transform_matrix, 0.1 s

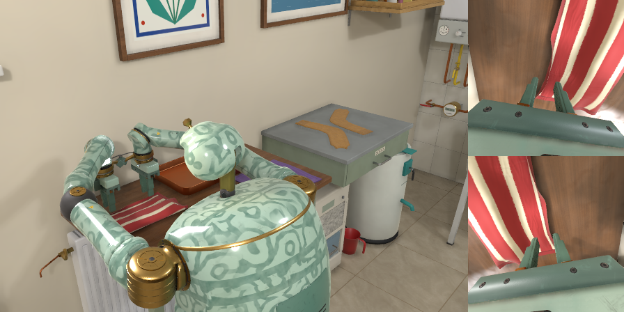R 656 -73 43, 0 0 -100, 100 0 0, 29. L 661 74 42, 0 -1 -100, -100 1 0, 32. Base. Camera -530 599 789, 67 -61 -42, -68 -73 -2
right matrix: -0.004 1.000 -0.003 0.656 1.000 0.004 0.003 -0.073 0.003 -0.003 -1.000 0.043; gripper: 0.029
left matrix: -0.011 -1.000 0.002 0.661 -1.000 0.011 -0.011 0.074 0.011 -0.002 -1.000 0.042; gripper: 0.032
base: 0.000 0.000 0.000

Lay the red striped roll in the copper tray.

right matrix: 0.005 1.000 -0.002 0.641 1.000 -0.005 0.023 -0.070 0.023 -0.002 -1.000 0.063; gripper: 0.066
left matrix: -0.011 -1.000 -0.001 0.647 -0.999 0.011 -0.030 0.072 0.030 0.000 -1.000 0.063; gripper: 0.065
